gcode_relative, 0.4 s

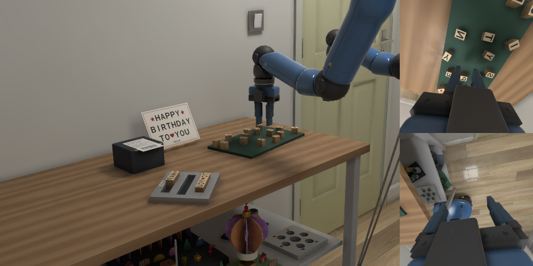R 549 -291 98, 0 0 -100, 0 -100 0, 94. L 555 120 75, 0 1 -100, 97 24 0, 28. Base. Camera -536 1363 505, 73 -63 -27, -66 -75 -4

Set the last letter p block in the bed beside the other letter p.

T2 G91 G1 X6.3 Y-31.7 Z-9.2 A0.0 B0.0 C-1.8 S28.5
